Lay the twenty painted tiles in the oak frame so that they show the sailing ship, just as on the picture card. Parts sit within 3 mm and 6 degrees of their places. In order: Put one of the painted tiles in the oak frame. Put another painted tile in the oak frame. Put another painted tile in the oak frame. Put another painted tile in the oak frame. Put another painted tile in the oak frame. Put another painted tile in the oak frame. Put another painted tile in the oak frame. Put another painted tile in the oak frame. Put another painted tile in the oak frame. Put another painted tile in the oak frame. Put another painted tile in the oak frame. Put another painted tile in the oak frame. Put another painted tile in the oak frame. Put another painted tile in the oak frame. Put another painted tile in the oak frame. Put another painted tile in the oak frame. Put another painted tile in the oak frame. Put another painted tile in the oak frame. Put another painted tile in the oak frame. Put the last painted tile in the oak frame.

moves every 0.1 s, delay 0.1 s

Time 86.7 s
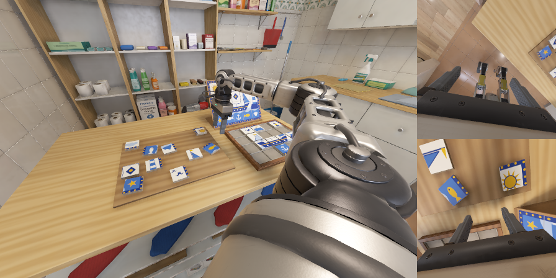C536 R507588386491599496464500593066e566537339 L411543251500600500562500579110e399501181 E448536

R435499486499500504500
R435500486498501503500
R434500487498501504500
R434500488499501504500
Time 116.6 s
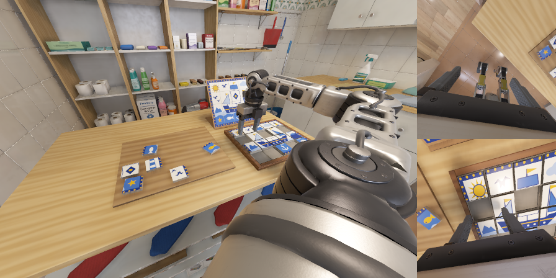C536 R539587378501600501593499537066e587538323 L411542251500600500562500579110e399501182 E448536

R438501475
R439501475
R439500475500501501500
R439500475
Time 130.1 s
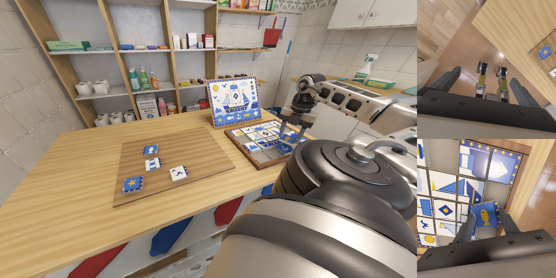C536 R584588367500600500567500426054e602540298 L411542251500600500562500579110e398501182 E448536

R521505501500525499500
R514504500500516499500
R507502500500508500500
R502500500
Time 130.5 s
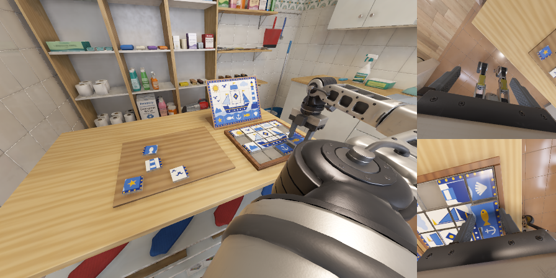C536 R592591367500600500539500408054e603540296 L411543251500600500562500579110e398501181 E448536

hold
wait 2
R499501499
R497502499
R498505499
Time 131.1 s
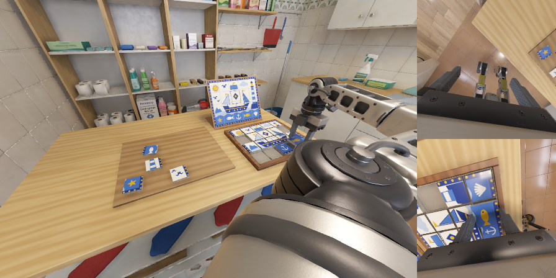C536 R592591367500600500538500408054e603540296 L411543251500600500562500579110e398501181 E448536

R499507499
R500507500
R500506500
R500505500
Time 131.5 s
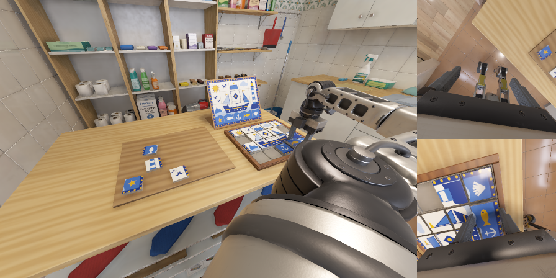C536 R592594367500600500538500408054e603541296 L411543251500600500562500579110e398501181 E448536

R500503500500500500510
R500501500500500500507
hold
hold
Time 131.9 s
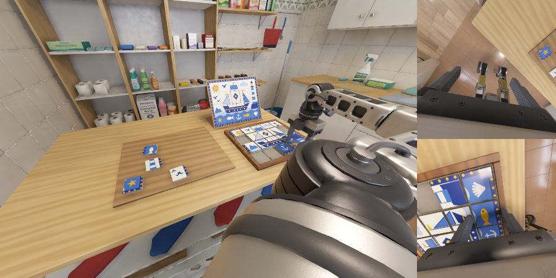C536 R592595367500600500538500408061e603541296 L411543251500600500562500579110e398501182 E448536

hold
R500495500
R499489500500499500505e500500500
R492486499500495500500e500500500
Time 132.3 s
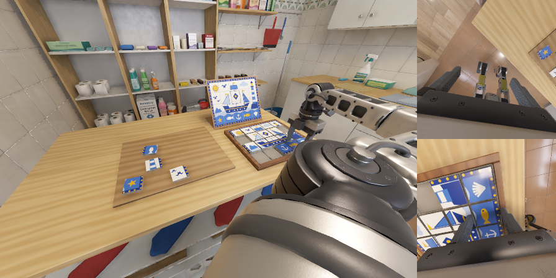C536 R592594367500600500538500408061e603541296 L411543251500600500562500579110e398501181 E448536

R482486499500490500500e499500503
R469489498500483500500
R457493496500477500500
R446496494500471500500
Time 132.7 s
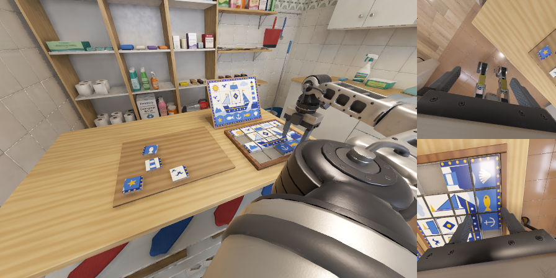C536 R584588366500600500552500415066e603540297 L411542251500600500562500579110e398501182 E448536

R439499492500466500500e493499518
R436500491500465500500e490501523
R435500489500465500500e487501527
R435500487500465501500e484498530
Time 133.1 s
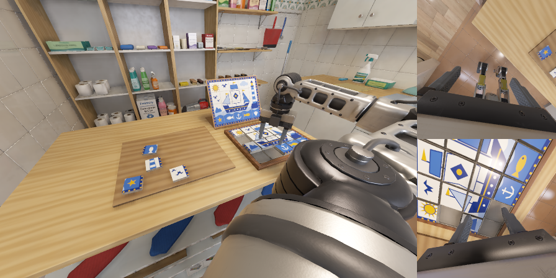C536 R558587363501600500586500450066e600539304 L411542251500600500562500579110e399501182 E448536

R436500486499464501500e479499533
R437500485499464500500
R437500484500465500500
R437501482500465501500
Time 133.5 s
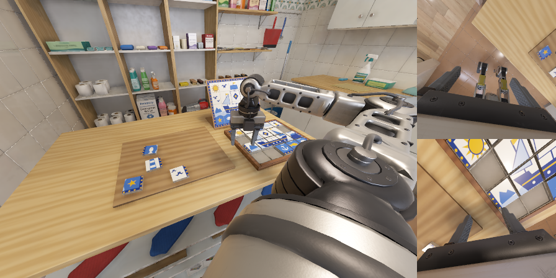C536 R529587357501600500600499503066e590539319 L411542251500600500562500579110e398501182 E448536

R438500480500465501500
R438500479500465500500
R438500478500465500500
R439500477499465501500
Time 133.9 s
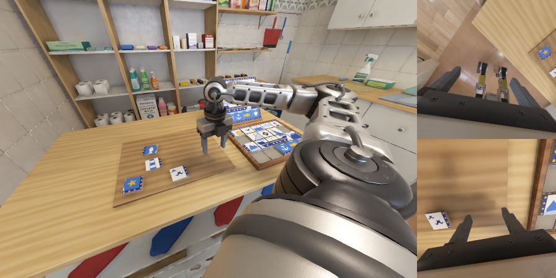C536 R501587348501600501584499555066e572537336 L411542251500600500562500579110e398501182 E448536

R440500475499465501500e442496522 Le500501500
R441500473500464501500
R441500472500464501500
R441504471500465500500
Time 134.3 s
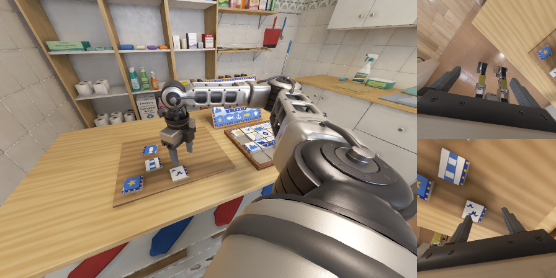C536 R474587337500600500542500591066e546536346 L411542251500600500562500579110e398501182 E448536

R443507471500466500500
R450510472500469501500
R459510476500474501500
R470509483500481501500e468501491
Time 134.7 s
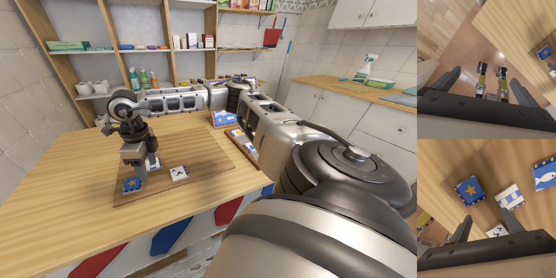C536 R450590324501600500492500600066e518537346 L411542251500600500562500579110e399501182 E448536

R481506489500488501500
R491502494500494501500
R497501498
hold
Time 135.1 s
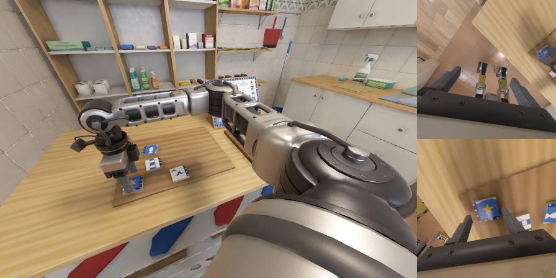C536 R440593318500600500471500596066e508537343 L411542251500600500562500579110e399501182 E448536

hold
hold
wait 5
R500508501
R499515501
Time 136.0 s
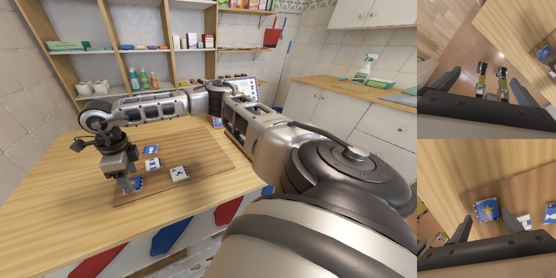C536 R440593318500600500471500596066e508537343 L411542251500600500562500579110e398501182 E448536

R499513501
R499507500500500500479
R500503500
hold
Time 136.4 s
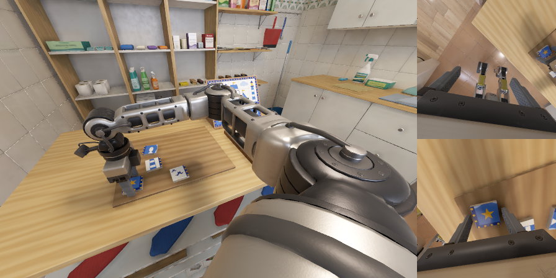C536 R440598319500600500471500596064e508540343 L411542251500600500562500579110e398501182 E448536

hold
R500499500
R500495500
R501490501500501500500
R507486505500503500500
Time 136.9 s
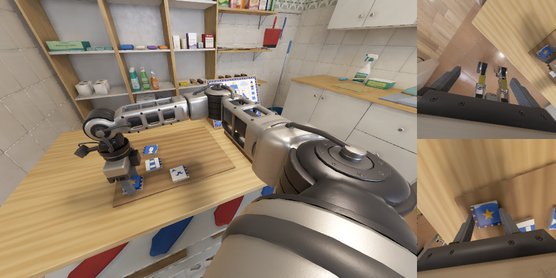C536 R440597319500600500471500596054e508539343 L411542251500600500562500579110e398501181 E448536

R515484510500507500500
R526483517500511500500
R537485522500515500500
R547489527500520500500
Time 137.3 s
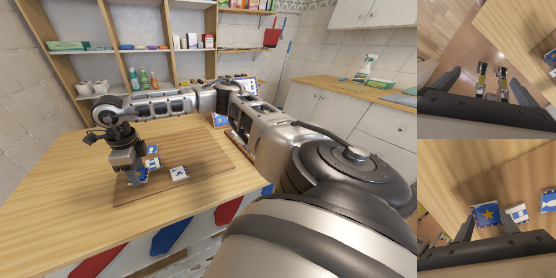C536 R447591323500600500481500598054e515537346 L411542251500600500562500579110e399501182 E448536

R554493530500523499500
R558497529499523499500
R560499526500523500500
R562500523500524499500
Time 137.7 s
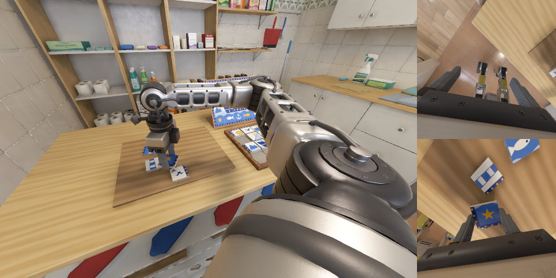C536 R470587336500600500514500599054e541536347 L411542251500600500562500579110e398501181 E448536

R562500521500524499500
R563500519500523499500
R564500516500523500500
R564500512500524500500
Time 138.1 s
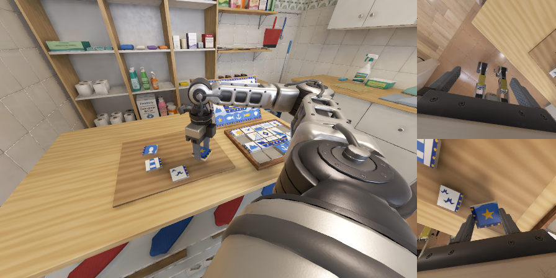C536 R497587345500600500549500587054e569537338 L411542251500600500562500579110e398501181 E448536

R565500510500524499500e548504457 Le500500501
R565501508500524499500e542507454
R564502505500523500500e537506451
R558506502500520499500e529502455
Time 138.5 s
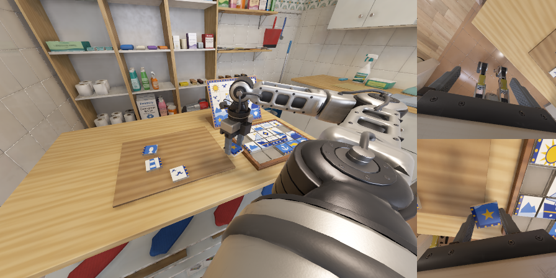C536 R526587350499600500577500564054e591539318 L411542251500600500562500579110e398501182 E448536

R548509500500517499500e520502463 Le502496499
R534508499500513499500
R522505500500508500500
R511503500500504500500
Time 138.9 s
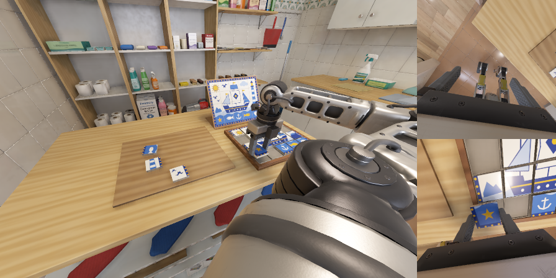C536 R548590350500600500591500541054e601540302 L411542251500600500562500579110e399500181 E448536

hold
hold
hold
hold
R500504499
